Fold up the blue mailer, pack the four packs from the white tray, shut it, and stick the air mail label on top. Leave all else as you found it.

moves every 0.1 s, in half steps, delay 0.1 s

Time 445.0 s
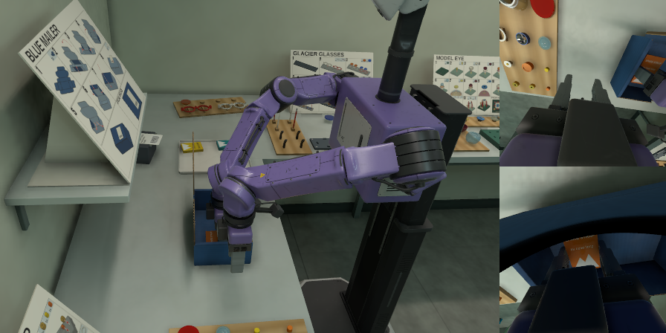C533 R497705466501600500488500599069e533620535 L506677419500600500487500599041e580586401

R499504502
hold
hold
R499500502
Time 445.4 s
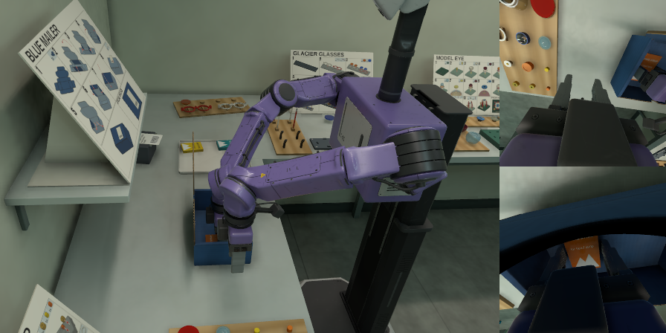C533 R496708466500600501488499599069e533621535 L507677419500600500487500599041e580586401

hold
hold
R503446500
R505394504
R506362515e496406538
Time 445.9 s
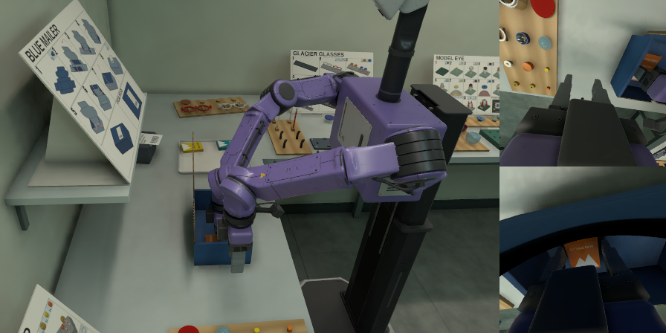C533 R497706467500600501488499599069e533620535 L507677419500600500487500599041e580586401

R507370533e495410552
R499406570e487418579
R491442607e483426601
R487474639e482436622
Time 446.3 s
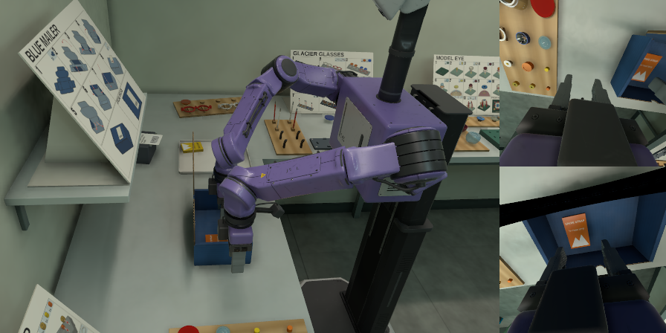C533 R497684472499600500488500599069e532603544 L507677419500600500487500599041e580586401

R485488655e487448631
R485494660e495460635
R484496662e503468634
R485498660e512478633
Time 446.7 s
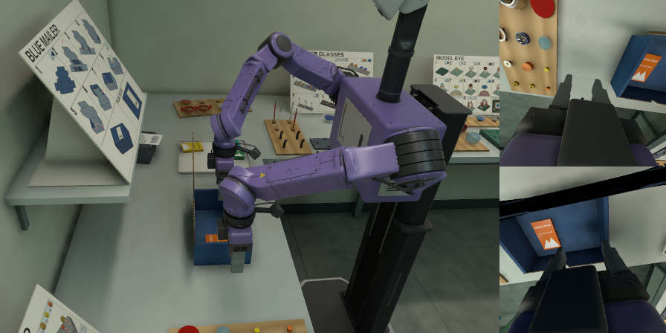C533 R494681497499600500488500599069e529593566 L507677419501600500487500599041e580586401

R483500661e519486630
R478502660501498498500e522498625
R469504658e525508618
R459508655501494498500e527520606
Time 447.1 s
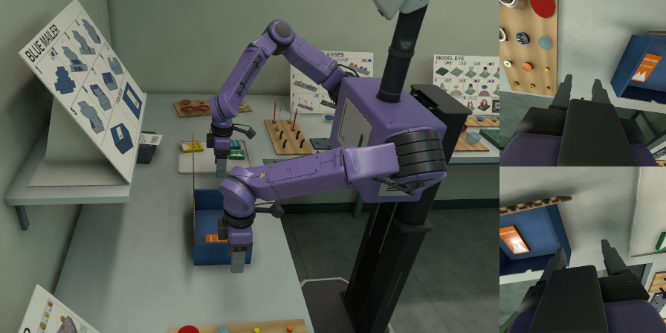C533 R491680524499600500488500599069e532590589 L507677419500600500487500599041e580586401

R450512651503492500500e525530595
R441514649503490500500e522536583
R434516648503490500500e519540570
R432520647501488498500e515542557
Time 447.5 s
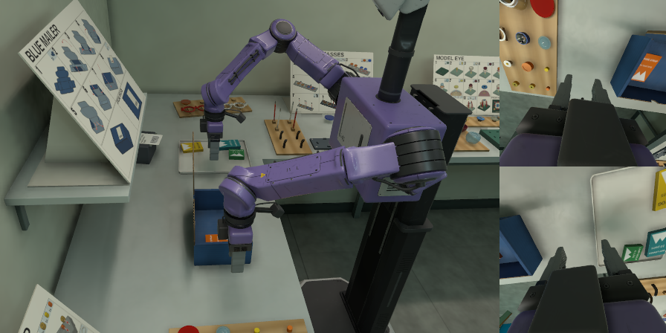C533 R483682550499600500484500599069e537595607 L507677419500600500487500599041e580586401

R429520645501488498500e512544547
R429518645502488501500e506544538
R430520643502488501500
R439522629502490501500
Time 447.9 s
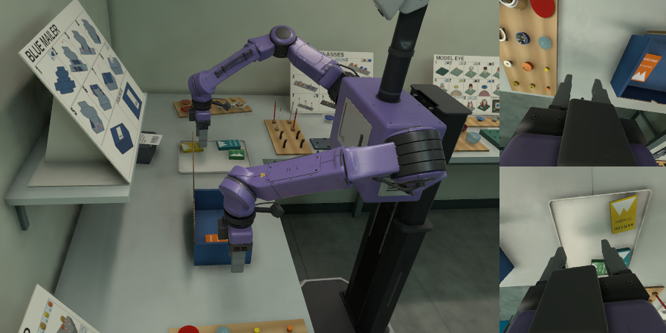C533 R471685576500600500476500597069e539602616 L507677419500600500487500599041e580586401

R447528608502490501500
R466536570
R482540537
R493530512
